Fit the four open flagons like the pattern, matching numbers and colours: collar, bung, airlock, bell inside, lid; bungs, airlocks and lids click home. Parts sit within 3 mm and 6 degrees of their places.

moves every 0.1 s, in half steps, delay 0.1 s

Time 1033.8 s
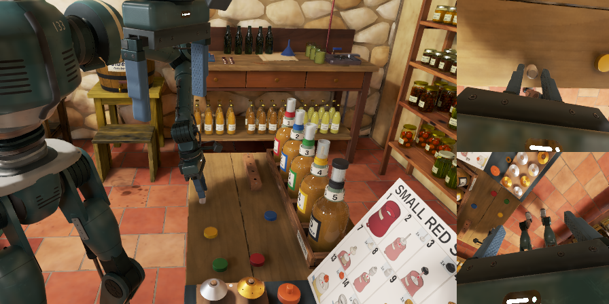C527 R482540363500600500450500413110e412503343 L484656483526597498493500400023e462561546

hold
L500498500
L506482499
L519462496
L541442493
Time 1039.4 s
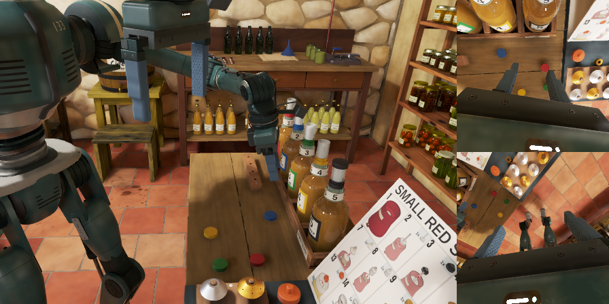C527 R482540363500600500450500413110e412503343 L527611432526597496482500402052e487569504

L435572455500506500500
L437574458498506500500
L439578460498506502500
L443582460500506502500e483536472
L446586463500506500500e482536469
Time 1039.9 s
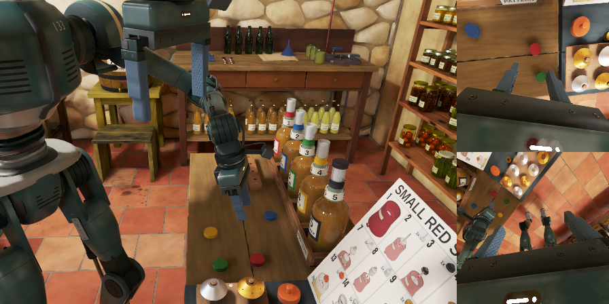C527 R482540363500600500450500413110e412503343 L510632420525597494477500403052e482580497

L450584467500506500500e478538471
L463570475e479532475
L476550483500502500500e484522482
L487526492
hold
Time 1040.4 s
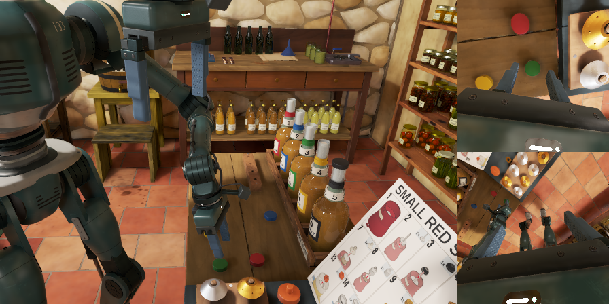C527 R482540363500600500450500413110e412503343 L499651413525597494474500404052e477587491

L500500500
hold
L500504500
L500522500
L500540498
L500548500
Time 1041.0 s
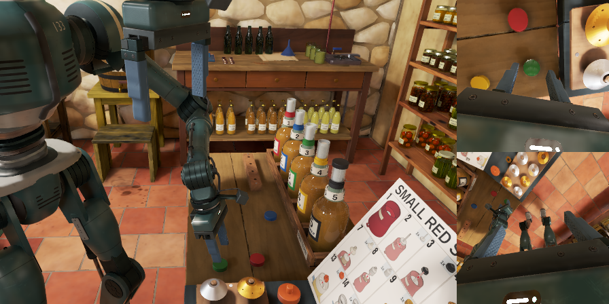C527 R482540363500600500450500413110e412503343 L499654413525597493474500403052e476588490

L500544500
L500530500
L500514500
L500504500
L500502500
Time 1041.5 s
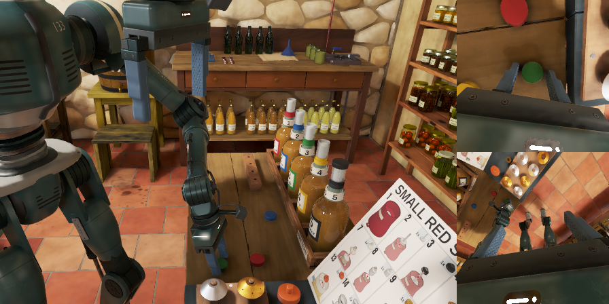C527 R482540363500600500450500413110e412503343 L499662413525597493474500404052e474591489

L500500500500500500484
hold
hold
hold
L502496502500500500490
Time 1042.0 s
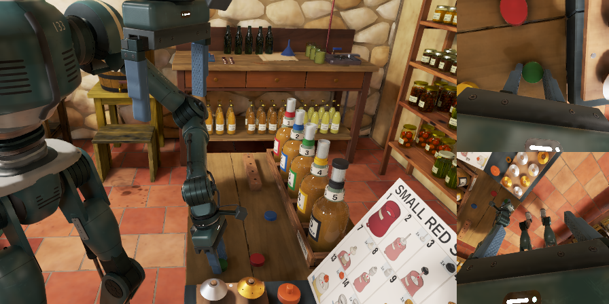C527 R482540363500600500450500413110e412503343 L499663413525597493474500404038e474591489

L503480504
L509460509
L521438523500496500500
L533424541500492500500e527462544
L542416548500492500500
